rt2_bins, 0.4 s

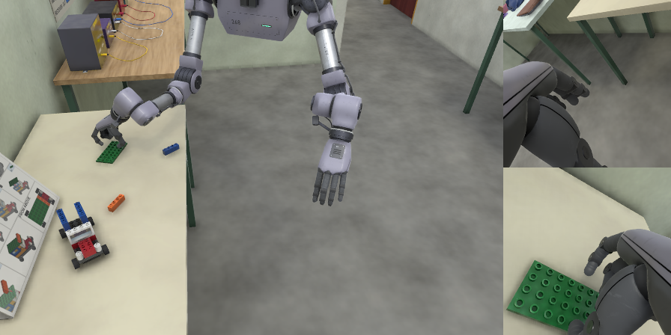R 543 -377 33, 0 -2 -100, 7 -100 2, 35, tips 16 12 113, 24 81 115, 5 44 74, -11 40 66, -27 38 59. L 592 425 134, 0 0 -100, -100 0 0, 96, tips 15 12 123, 26 -105 124, 5 -106 125, -16 -106 122, -40 -102 103. Base. Camera 1418 541 846, -72 -30 -62, -38 93 0

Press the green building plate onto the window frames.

0 128 128 119 128 128 128 162 128 128 128 128 128 128 128 128 128 128 128 128 128 128 128 128 128 128 128 128 128 0 128 128 128 128 128 128 128 128 128 128 128 128 128 128 128 128 128 128
